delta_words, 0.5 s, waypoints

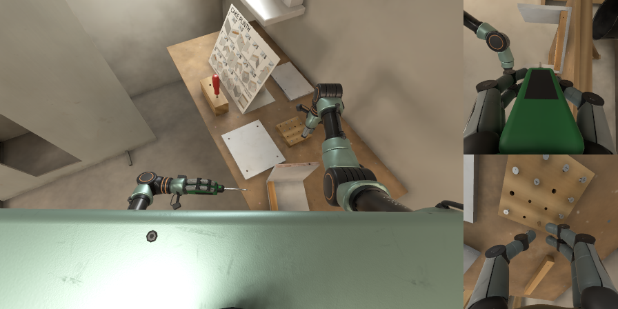R 327 718 441, 7 100 0, 60 -4 80, 15, tips 0 -16 145, 12 15 147, -12 15 146. L -71 685 182, 100 0 -7, 0 100 0, 35, tips 0 26 144, 12 -27 146, -12 -26 146. Base. Camera 786, 0 91 42, 100 0 0

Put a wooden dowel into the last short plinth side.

R down 18 near 1 tipaway 0 open 1t500500500i500500500m500500500 L right 0 tipaway 0 close 15t500458475i500533487m500534485 B500500500
